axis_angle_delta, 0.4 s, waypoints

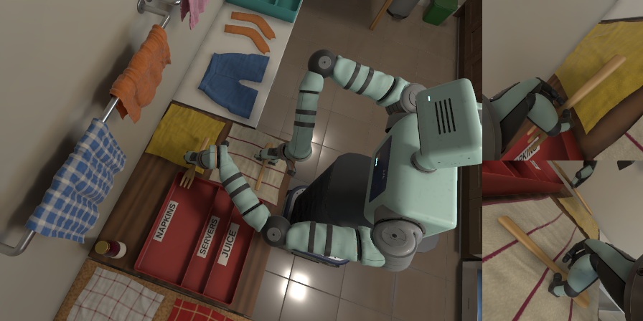R 456 -13 10, 0 0 -100, 100 0 0, 15, tips 14 20 90, 14 59 92, 5 36 62. L 708 110 60, 0 1 -100, -100 1 0, 4, tips 15 -26 91, 15 -49 91, 5 -37 54. Base. Camera 501 429 1024, 4 -38 -92, -95 -31 8

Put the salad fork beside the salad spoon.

right position: -1.2 -3.9 9.2; rotation: -0.10 0.94 -0.31 0.1; gripper: 1.6; thumb: 0.0 0.0 0.0; index: 0.0 0.0 0.0; middle: 0.0 0.0 0.0
left position: 0.0 0.0 0.0; rotation: -0.12 0.99 0.07 0.1; gripper: 0.0; thumb: 0.0 -0.3 -0.2; index: 0.1 0.4 -0.1; middle: 0.0 0.0 0.0
base: 0.0 0.0 0.0
